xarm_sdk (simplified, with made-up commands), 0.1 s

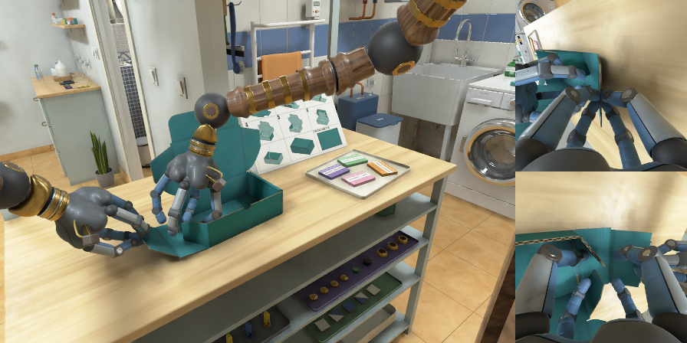R 606 117 911, -1 42 -91, 69 66 30, 69, tips 0 -44 179, 44 0 179, 0 44 179, -44 0 179. L 605 214 920, 2 -71 -71, -72 48 -50, 2, tips 0 10 178, 12 -1 177, 1 -12 177, -10 0 178. Base. Camera -68 329 1377, 75 -49 -44, -57 -82 -4
right.set_servo_cartesian([605.7, 116.7, 910.8, 161.7, -17.2, 139.4])
right.set_gripper_position(300)
right.move_thumb(0.0, -44.2, 178.7)
right.move_index(43.8, 0.0, 179.3)
right.move_middle(0.3, 44.3, 178.7)
right.move_ring(-44.0, -0.1, 179.1)
left.set_servo_cartesian([604.8, 214.3, 920.3, -144.7, -30.0, -143.5])
left.set_gripper_position(11)
left.move_thumb(0.0, 10.2, 177.7)
left.move_index(12.4, -1.0, 177.1)
left.move_middle(1.1, -11.9, 177.4)
left.move_ring(-10.1, 0.1, 178.2)
base.move(0.0, 0.0, 0.0)

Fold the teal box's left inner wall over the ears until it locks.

right.set_servo_cartesian([605.1, 113.7, 910.8, 161.5, -17.5, 139.5])
right.set_gripper_position(301)
right.move_thumb(0.0, -44.5, 179.5)
right.move_index(43.5, 0.4, 179.1)
right.move_middle(0.2, 44.1, 179.3)
right.move_ring(-44.6, 0.1, 179.3)
left.set_servo_cartesian([604.7, 214.3, 920.2, -144.8, -30.0, -143.5])
left.set_gripper_position(0)
left.move_thumb(0.0, -9.8, 163.9)
left.move_index(-15.6, 1.0, 157.1)
left.move_middle(-1.8, 17.1, 156.4)
left.move_ring(21.8, 0.2, 154.4)
base.move(0.0, -0.1, 0.0)
